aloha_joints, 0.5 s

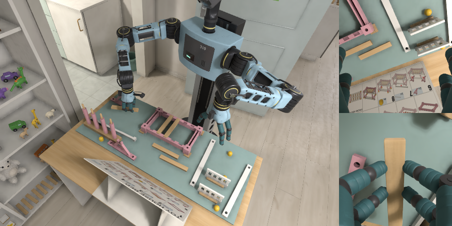R joints 82 37 -95 95 82 -80 19, 491 -138 97, 2 0 -100, 77 63 2, 15, tips 19 -16 130, 19 15 130, -19 15 130, -19 -16 130. L joints 99 74 -77 106 99 -111 -64, 424 354 319, 0 0 -100, 15 99 0, 112, tips 19 66 131, 19 -66 131, -19 -66 131, -19 66 131. Torso joints 698. Base. Camera 927 570 961, -50 -45 -74, -71 70 5
[1.735, 1.283, -1.339, 1.853, 1.729, -1.930, -1.118, 1.00, 0.019, 0.066, 0.131, 0.019, -0.066, 0.131, -0.019, -0.066, 0.131, -0.019, 0.066, 0.131, 1.431, 0.650, -1.657, 1.650, 1.429, -1.396, 0.332, 0.13, 0.019, -0.016, 0.130, 0.019, 0.015, 0.130, -0.019, 0.015, 0.130, -0.019, -0.016, 0.130, 0.698, 0.000, 0.000, 0.000]

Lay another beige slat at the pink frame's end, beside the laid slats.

[1.736, 1.284, -1.339, 1.854, 1.728, -1.930, -1.118, 1.00, 0.019, 0.066, 0.131, 0.019, -0.066, 0.131, -0.019, -0.066, 0.131, -0.019, 0.066, 0.131, 1.456, 0.433, -1.690, 1.832, 1.422, -1.432, -0.126, 0.00, 0.019, 0.011, 0.115, 0.019, -0.025, 0.101, -0.019, -0.024, 0.102, -0.019, 0.024, 0.103, 0.697, 0.000, 0.000, 0.000]
